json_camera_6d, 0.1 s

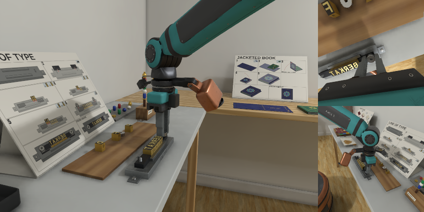R 11 73 677, -1 97 23, 45 -20 87, 23. Camera 262, 1 -98 -22
{"arm": {"position": [0.011, 0.073, 0.677], "rotation": [-0.891, -0.108, 0.440, 0.454, -0.199, 0.869], "gripper": 0.023}}

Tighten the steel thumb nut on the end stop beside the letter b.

{"arm": {"position": [0.011, 0.074, 0.675], "rotation": [-0.887, -0.113, 0.449, 0.462, -0.188, 0.866], "gripper": 0.000}}
